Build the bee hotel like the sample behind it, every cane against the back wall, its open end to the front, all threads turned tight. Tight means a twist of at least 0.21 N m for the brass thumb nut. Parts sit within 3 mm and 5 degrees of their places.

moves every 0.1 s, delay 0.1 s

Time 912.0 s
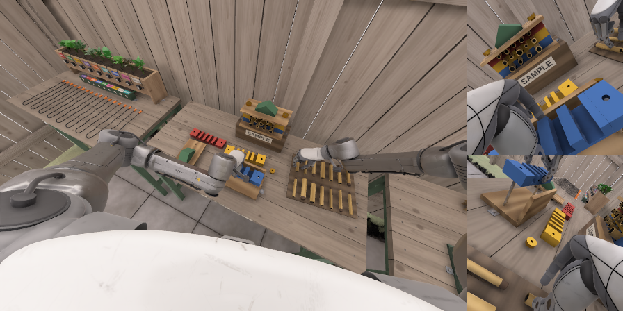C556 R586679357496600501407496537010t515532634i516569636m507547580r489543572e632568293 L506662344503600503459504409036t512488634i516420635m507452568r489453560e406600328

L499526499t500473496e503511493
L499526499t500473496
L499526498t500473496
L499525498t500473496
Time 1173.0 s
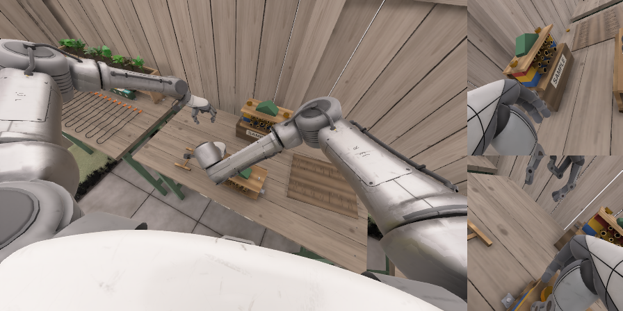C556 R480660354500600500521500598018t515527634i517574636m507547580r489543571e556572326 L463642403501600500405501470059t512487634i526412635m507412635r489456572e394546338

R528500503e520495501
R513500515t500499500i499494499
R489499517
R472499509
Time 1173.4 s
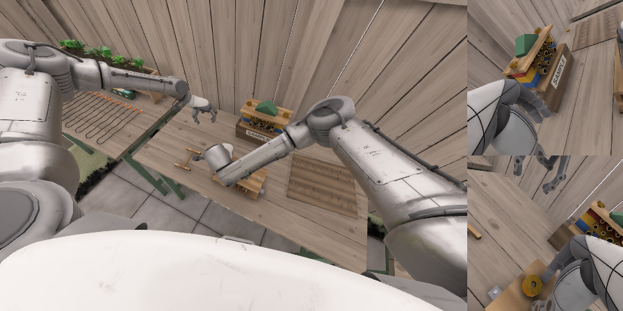C556 R487660355500600500522500598017t515527634i516575636m507547580r489543571e562571327 L463642403500600500405500470059t512487634i526412635m507412635r489456572e392546338

R474498494e477503499
R489498483t501507499i501500500
R512499480i501500500
R529499488t500501500i500500499
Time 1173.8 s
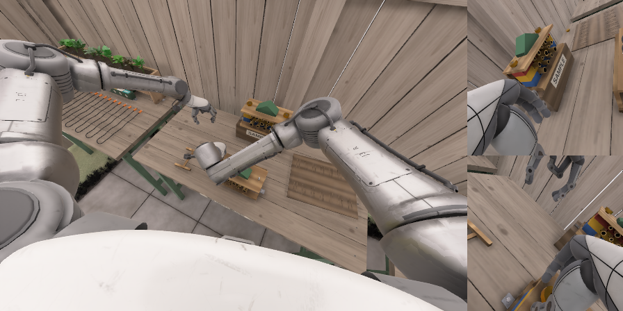C556 R480660354500600500521500598018t515526634i516574635m507547580r489543571e556572326 L463643403501600500405501470059t512487634i526412635m507412635r489456572e394546338

R528500503i499498499e521496501
R513500515i499494499e506494502
R489499517
R472499509
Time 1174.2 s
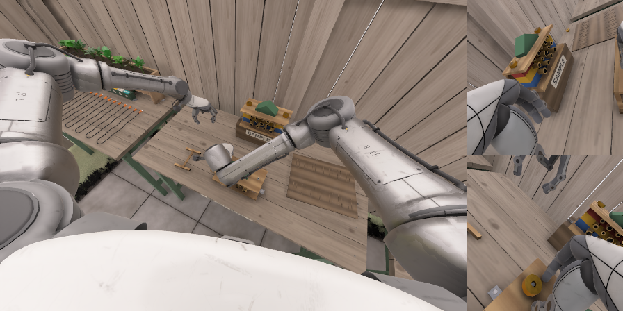C556 R487660355500600500522500598018t515527634i516575635m507547580r489543571e562571327 L463642403500600500405500470059t512487634i526412635m507412635r489456572e392546338

R474498494
R489499483t501507499
R512499480e509500500
R529499487t500501500e522496501
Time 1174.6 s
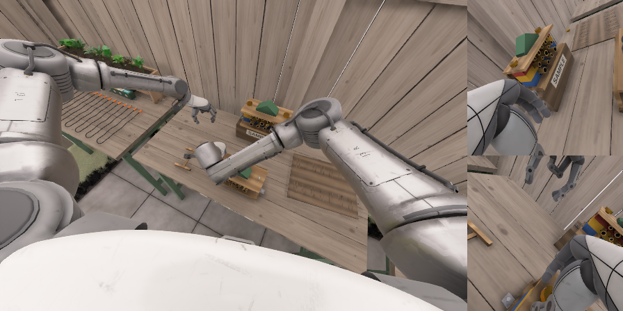C556 R480660354500600500521500598018t515526634i516574635m507547580r489543571e557573326 L463642403501600500405501470059t512487634i526412635m507412635r489456572e394546338

R526499498e519495501
R512500505t500499500
R495499508
R486499505500500499500
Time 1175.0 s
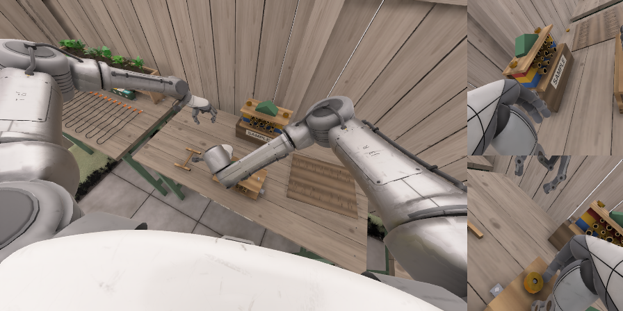C556 R487660353500600500521500598017t515527634i516575635m507547580r489543571e562571327 L463642403500600500405500470059t512487634i526412635m507412635r489456572e393546338

R488499502
hold
hold
hold
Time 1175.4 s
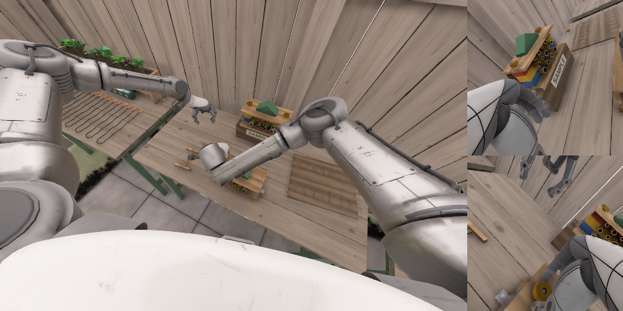C556 R484660354501600500521500598018t515527634i516574635m507547580r489543571e560572327 L463643403501600500405501470059t512487634i526412635m507412635r489456572e394546338

hold
R493499500
R486499500
R488499495
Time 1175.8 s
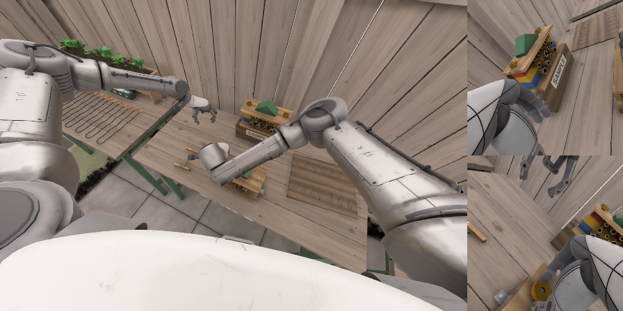C556 R483660354501600500521500598018t515527634i516574635m507547580r489543571e558572327 L463642403500600500405500470059t512487634i526412635m507412635r489456572e393546338

R497499489e496500500
R515499488e512498501
R528499492e524497501
R527500503e521495501
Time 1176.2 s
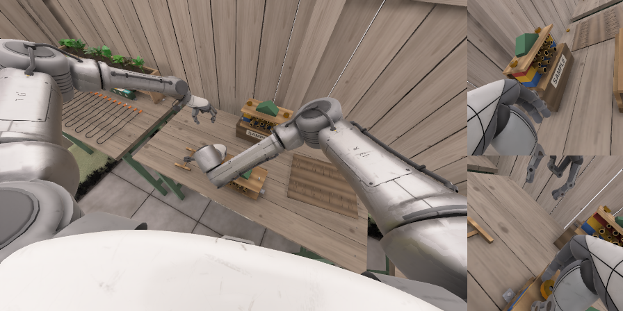C556 R482660352501600500521499598020t515527634i517578636m507547580r489543571e558572326 L463642403501600500405501470059t512487634i526412635m507412635r489456572e394546338

R513499514i500494499
R491499517i500498500
R473499509
R474499494e478504499
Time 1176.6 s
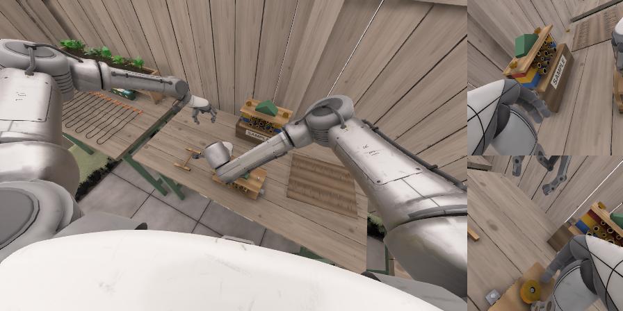C556 R486660356501600500521500598020t514525634i516574635m507547580r489543571e560571327 L463642403500600500405500470059t512487634i526412635m507412635r489456572e392546338

R489499483t501507500e491503499
R512499480e511500500
R529498488t500501500e524497501
R528500503e521496501
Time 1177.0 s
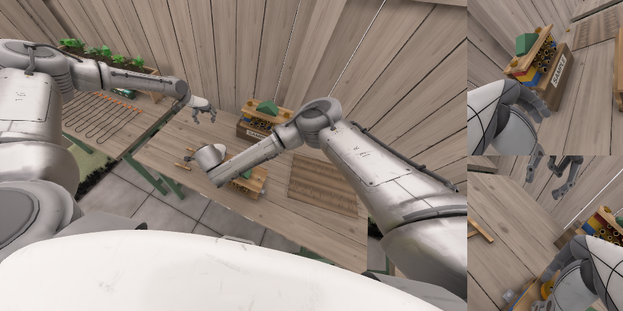C556 R482660352501600500521499598018t515527634i517577636m507547580r489543571e558572326 L464643403501600500405501470059t512487634i526412635m507412635r489456572e394546338

R513500515e508496501
R490499517
R472499509
R474499494
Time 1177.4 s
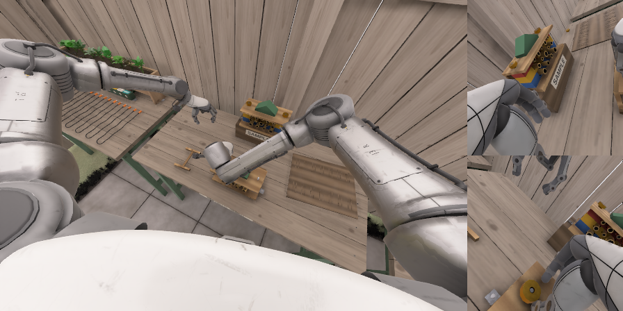C556 R486660356500600500521500598020t514525634i516574635m507547580r489543571e560571327 L463642403500600500405500470059t512487634i526412635m507412635r489456572e392546338

R489499483t501507499e490503499
R512499480e510500500
R529498488t500501500e524497501
R528500503i499497499e521496501
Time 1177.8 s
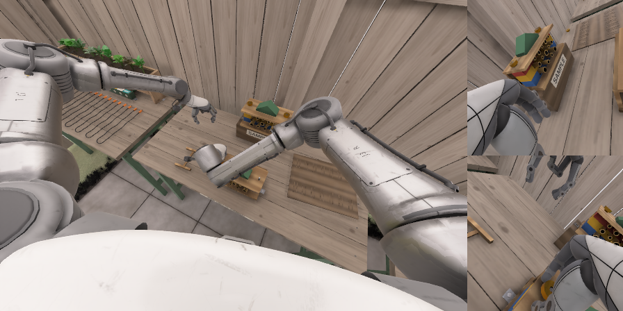C556 R482660352501600500521499598018t515527634i517577636m507547580r489543571e558572326 L464643403501600500405501470059t512487634i526412635m507412635r489456572e394546338

R513500514t500499500i500494499
R489499517i500498500
R472499509
R474498494i499500500e478503499
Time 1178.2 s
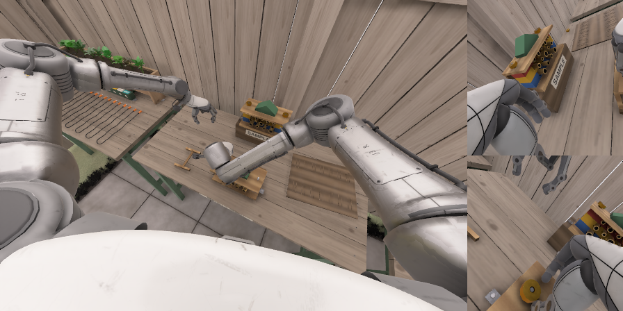C556 R486660356501600500521500598019t514525634i516574635m507547580r489543571e560571327 L463642403500600500405500470059t512487634i526412635m507412635r489456572e392546338

R489499483t501507500i499500500e490502499
R512499481t501503500i500500499e511500500
R529499488t500501500i501500500e524497501
R528500503i500497500
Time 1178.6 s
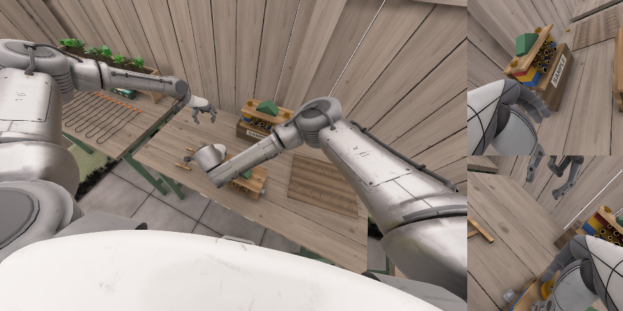C556 R482660352501600500521500598018t515527634i516577636m507547580r489543571e558572326 L464643403501600500405501470059t512487634i526412635m507412635r489456572e394546338

R513499515i500494499
R490499517
R473499509i500499500
R474499494e478505498
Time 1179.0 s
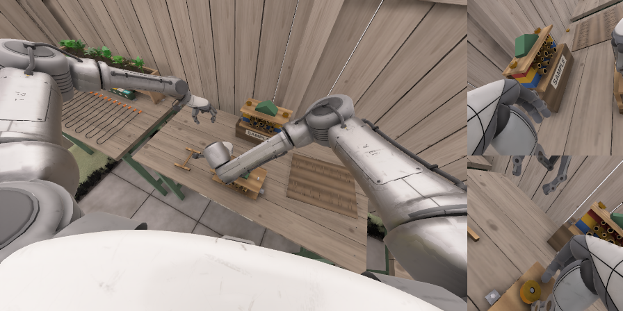C556 R486660356501600500521500598020t514525634i517574635m507547580r489543571e560571327 L463642403500600500405500470059t512487634i526412635m507412635r489456572e392546338

R489499483t501507499e490502499
R512499480e511500500
R529499488t500501500e524498501
R528500503t500499500i499497499e521496501
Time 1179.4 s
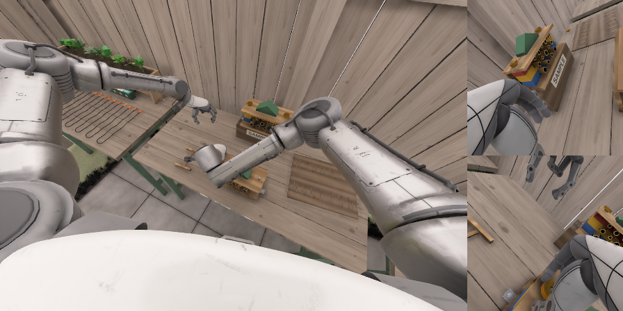C556 R482660352501600500521500598018t515528634i517577636m507547580r489543571e558572326 L464643403501600500405501470059t512487634i526412635m507412635r489456572e394546338

R513500515i499494498e508496501
R489499517i500498499e488500500
R472499509e474503499
R474498494i500500501e477503499
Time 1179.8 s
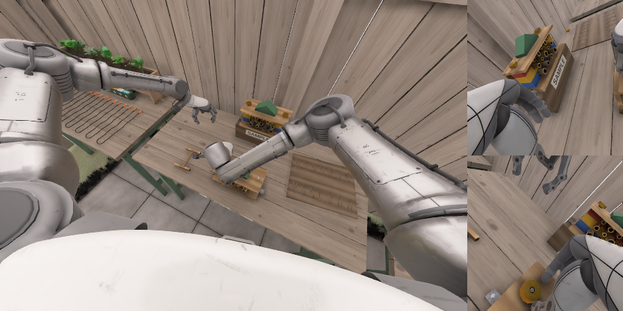C556 R486660356500600500521500598020t514525634i516574635m507547580r489543571e560571327 L463642403500600500405500470059t512487634i526412635m507412635r489456572e392546338

R489498483t501507500
R512499480
R529499488t500501500
R528500503i499497499
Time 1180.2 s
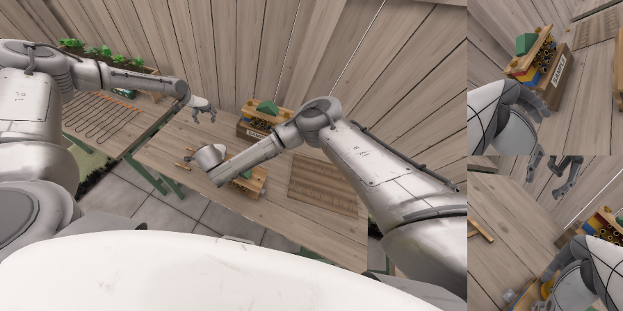C556 R482660352501600500521499598018t515527634i517577636m507547580r489543571e558572327 L464642403501600500405501470059t512487634i526412635m507412635r489456572e394546338

R513500515i500494499e507495501
R490499517e487497501
R473499509e473500500
R474499494
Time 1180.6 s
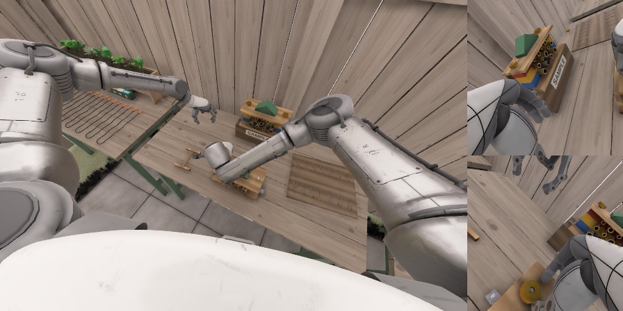C556 R486660356501600500521500598020t514525635i517574636m507547580r489543571e560571327 L463642403500600500405500470059t512487634i526412635m507412635r489456572e392546338

R488499483t501507499i499500500
R512499481t501503500
R529499487t500501500
R527500497
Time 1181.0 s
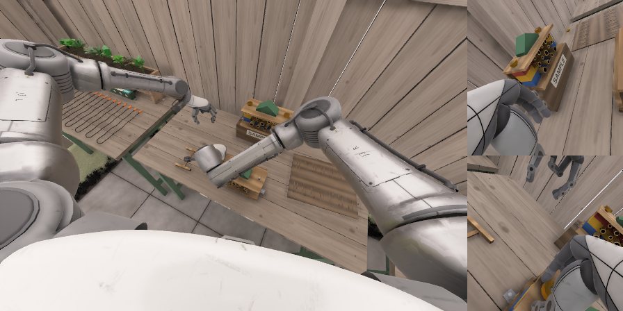C556 R482660352501600500521500598018t515527634i517577636m507547580r489543571e558572326 L464643403501600500405501470059t512487634i526412635m507412635r489456572e394546338

R512499504t500499500i500494499e507496501
R495499508e493497501
R486499506i500499500e486500500
R488499502e489500500
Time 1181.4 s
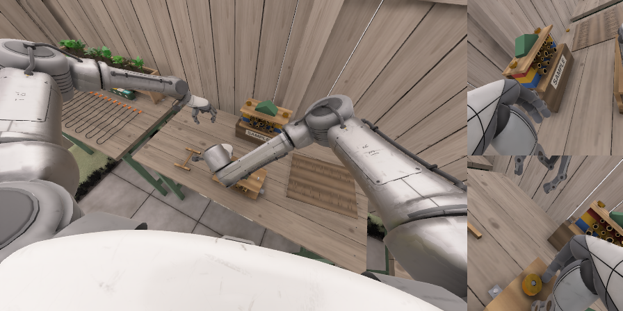C556 R486660353500600500521500598017t515527634i516574635m507547580r489543571e560571327 L463642403500600500405500470059t512487634i526412635m507412635r489456572e392546338

Re496501500
hold
hold
hold
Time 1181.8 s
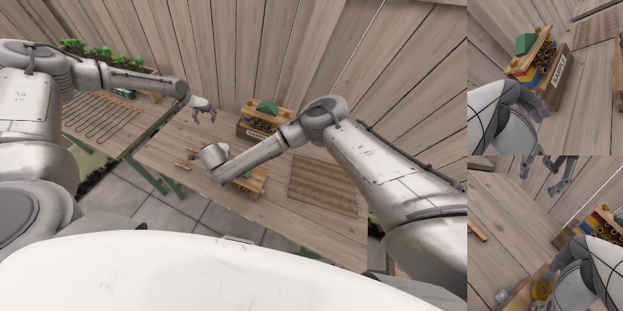C556 R484660354501600500521500598018t515527634i516575636m507547580r489543571e559571327 L463642403501600500405501470059t512487634i526412635m507412635r489456572e394546338

hold
R499500498
hold
hold
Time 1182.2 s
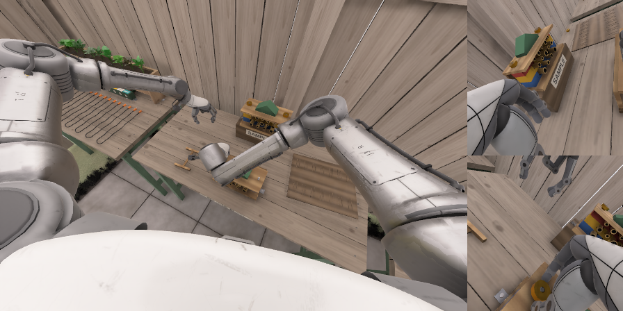C556 R484660354501600500521500598018t515527634i516575636m507547580r489543571e559571327 L463642403501600500405501470059t512487634i526412635m507412635r489456572e393546338

hold
R493499501
R486499502
R488499496
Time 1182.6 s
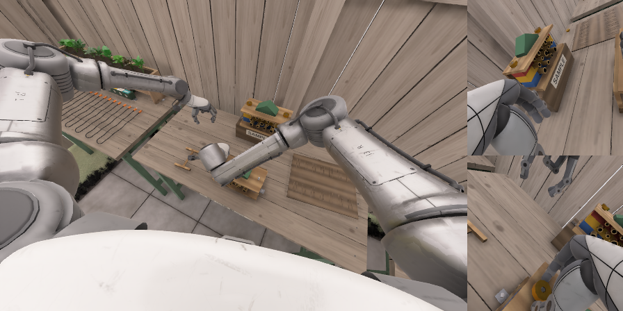C556 R483660354501600500521500598018t515527634i516575636m507547580r489543571e557571327 L463642403500600500405500470059t512487634i526412635m507412635r489456572e393546338

R496499489
R514499488e511498501
R528499492e522494502
R528500504
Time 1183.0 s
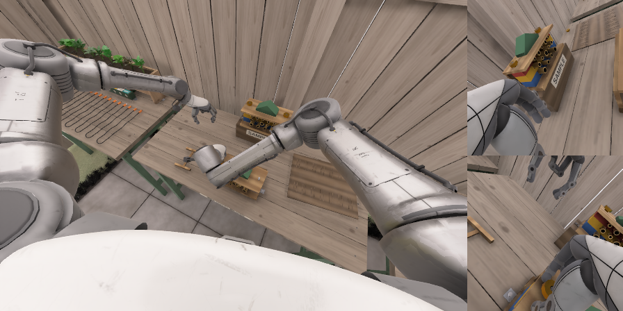C556 R481660352500600500521500598019t515527634i517578636m507547580r489543571e557572327 L463642403501600500405501470059t512487634i526412635m507412635r489456572e394545338

R514500514i500494499
R491499517
R473499509
R474498494e476502499
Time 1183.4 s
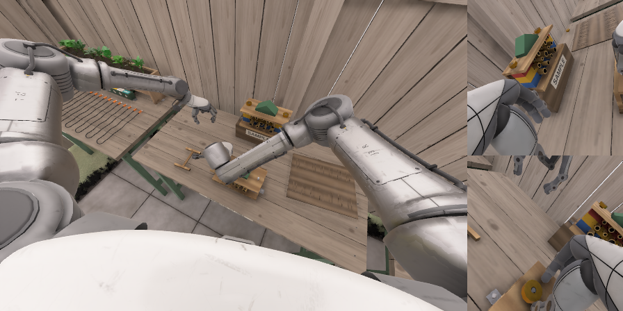C556 R486660356501600500521500598020t514524635i516574636m507547580r489543571e560571327 L463642403500600500405500470059t512487634i526412635m507412635r489456572e392546338

R488499483t501507499
R512499481
R529499488t500501500
R529499503i499498499e522496501
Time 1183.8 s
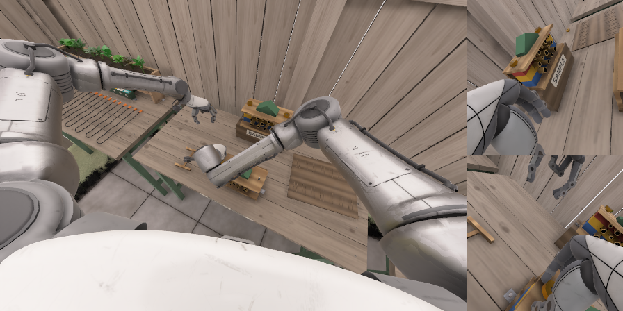C556 R482660352501600500521500598018t515527634i517576636m507547580r489543571e558572326 L464643403501600500405501470059t512487634i526412635m507412635r489456572e394546338

R514500514i500494499e507495501
R490499517e486497501
R472499509
R474498495
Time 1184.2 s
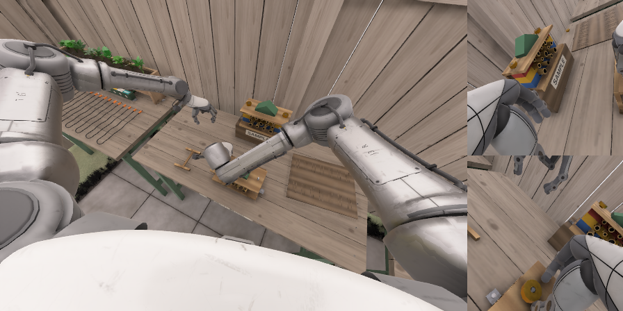C556 R485661356501600500521500598020t514525635i517574635m507547580r489543571e559571327 L463642403500600500405500470059t512487634i526412635m507412635r489456572e392546338

R489499483t501506499i499500500
R512499481
R529499488e523497501
R528500503e519493502
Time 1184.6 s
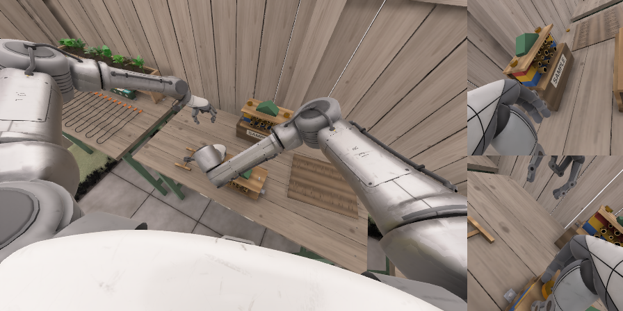C556 R482660352501600500521500598018t515527634i517576636m507547580r489543571e558572326 L464643403501600500405501470059t512487634i526412635m507412635r489456572e394546338

R514500514i500494499
R490499517
R473499510t500499500i500499500
R474498494
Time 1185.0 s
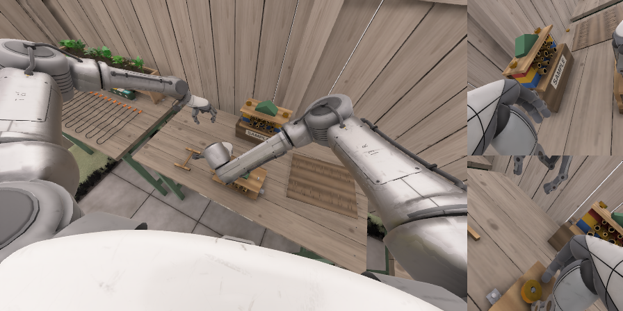C556 R486661356501600500521500598020t514525634i516575635m507547580r489543571e559571327 L463642403500600500405500470059t512487634i526412635m507412635r489456572e392546338

R488499483t501508499e490502499
R512499481t500503500e508498501
R528499487t500501500
R527500498
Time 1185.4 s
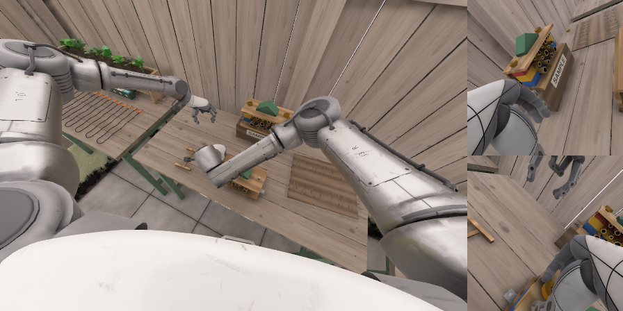C556 R481660352500600500521500598018t515527634i517577636m507547580r489543571e557571327 L464643403501600500405501470059t512487634i526412635m507412635r489456572e394546338

R515499504i499493499
R497499507i500496499
R486499505i500499500
R487499502
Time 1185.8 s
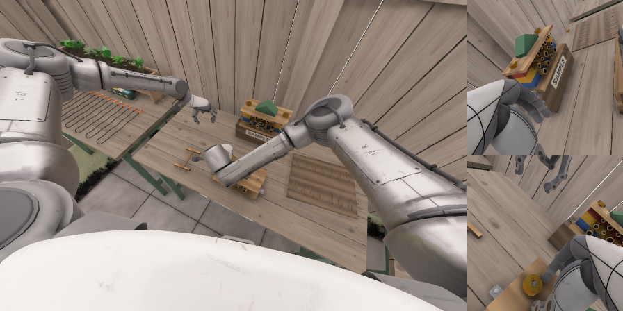C556 R486660353500600500521500598017t515527634i516574635m507547580r489543571e560571327 L463642403500600500405500470059t512487634i526412635m507412635r489456572e392546338

hold
R502499499
hold
hold
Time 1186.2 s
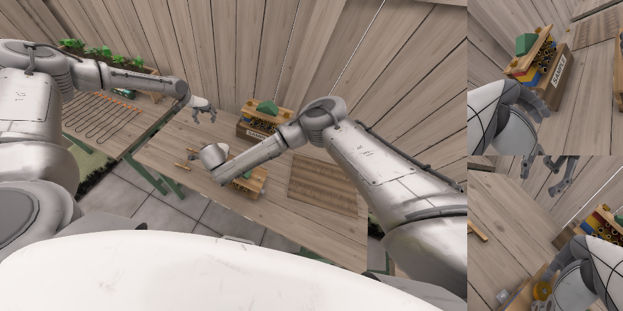C556 R484660354501600500521500598017t515527634i516575636m507547580r489543571e559571327 L463642403501600500405501470059t512487634i526412635m507412635r489456572e394546338

hold
R500488499e501492502
R502476499e503481505
R513463501
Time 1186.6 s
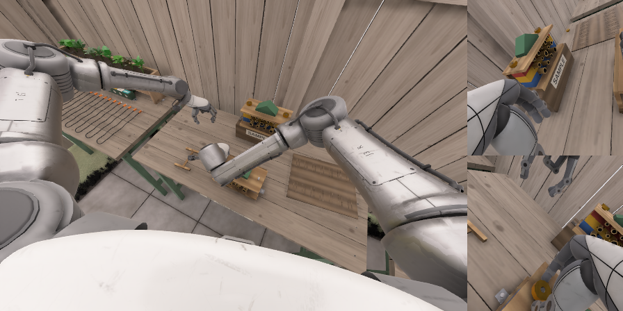C556 R484659354501600500521500598017t515527634i516575636m507547580r489543571e559571327 L463642403500600500405501470059t512487634i526412635m507412635r489456572e393546338

R527460502
R545474505500501500500e542476501
R559493506500502500500e552488495
R566505506e557494490
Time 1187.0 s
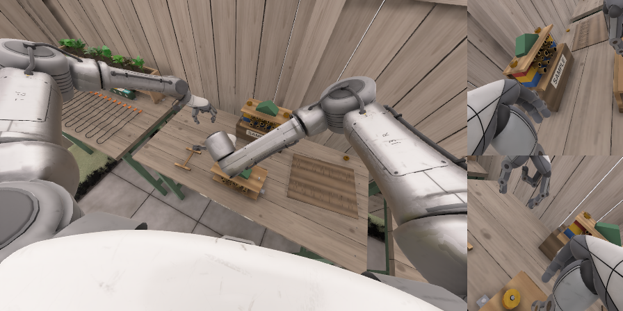C556 R494646355500600501522499598017t515527634i516575636m507547580r489543571e570559329 L463642403501600500405501470059t512487634i526412635m507412635r489456572e394546338

R567509506499502500500t500499500i500501500e556497486
R567510506e554496483
R566510505500502500500e550495481
R566509506e549494478
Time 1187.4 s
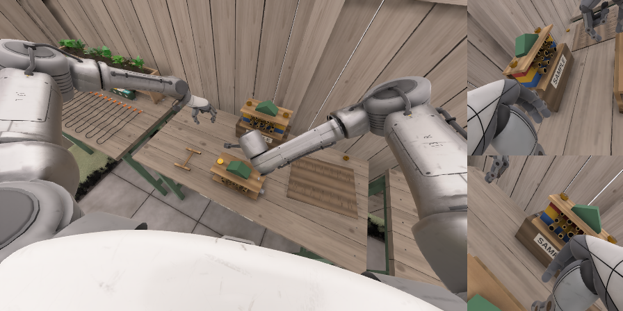C556 R520649358500600500524500597018t515527634i516575636m507547580r489543571e593558323 L463642403500600500405501470059t512487634i526412635m507412635r489456572e393546338

R566510506500502500500e547497475
R566510507e543496474
R566509507500502500500e540495473
R566509507e537495472
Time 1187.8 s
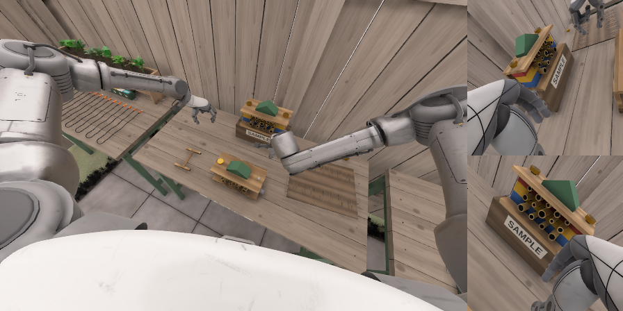C556 R548653362500600500527500596019t515526634i516576636m507547580r489543571e613555313 L463642403501600500405501470059t512487634i526412635m507412635r489456572e393546338

R566509507500502500500t500499500e533496472
R566509507e529496473
R566510507500502500500e525497475
R565510507e521500477
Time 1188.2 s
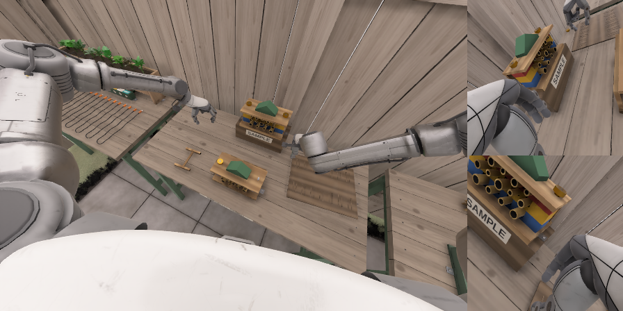C556 R575658365500600499529501596019t514526634i516576636m507547580r489543571e627553301 L463642403500600500405501470059t512487634i526412635m507412635r489456572e393546338

R565509507501502500500i500501500e519501477
R565508508e516503479
R565509507500502500500e512506484
R565509507e509506487
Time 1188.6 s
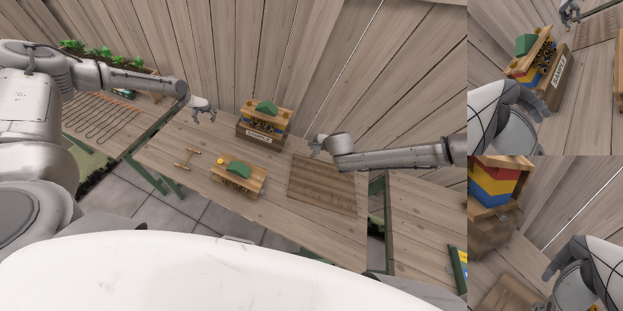C556 R602662369500600500531500595020t514526634i517576636m507547580r489543571e636553291 L463642403500600500405500470059t512487634i526412635m507412635r489456572e392546338

R565509507501502500500t500499500e507507488
R565509507
R564509507501502499500
R564509507
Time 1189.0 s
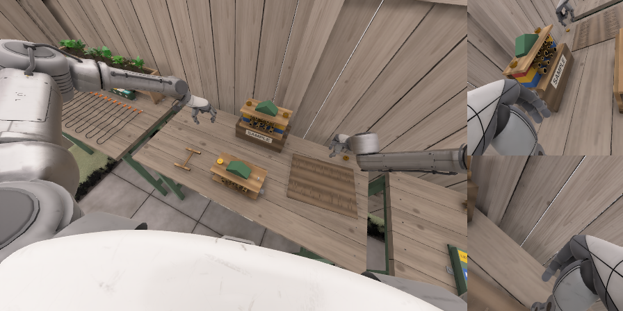C556 R629666372499600500533501594021t514525634i517577636m507547580r489543571e640555285 L463642403500600500405500470059t512487634i526412635m507412635r489456572e392546338

R563510507500502500500
R556516507
R547522506501502499500
R527527503501501499500
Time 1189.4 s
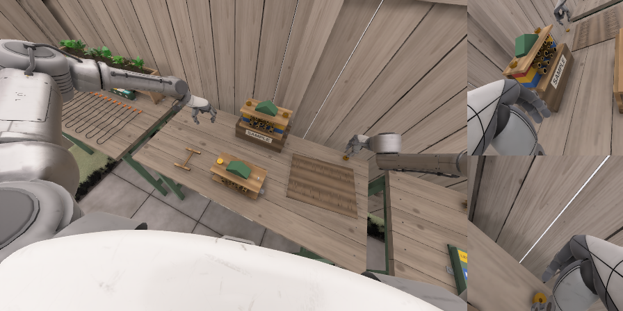C556 R655671375499600499535501594021t514525634i517577636m507547580r489543571e638563285 L463642404500600500405500470059t512487634i526412635m507412635r489456572e392546338

R510525500
R499515499
hold
hold
